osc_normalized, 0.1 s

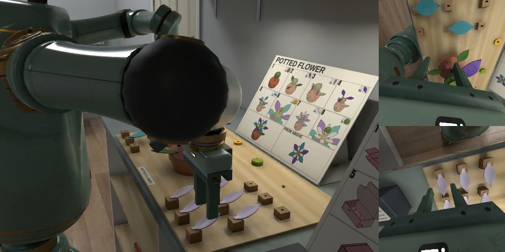R 338 -289 77, 1 0 -100, -1 100 0, 42. L 390 107 178, -2 -2 -100, 96 -30 -1, 57. Base. Camera 97 -823 434, 34 88 -32, 93 -36 -1

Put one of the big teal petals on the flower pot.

[0.000, 0.000, 0.000, 0.000, 0.000, 0.000, 0.24, 0.044, 0.063, -0.025, -0.001, 0.008, 0.324, -0.03, 0.000, 0.000, 0.000]
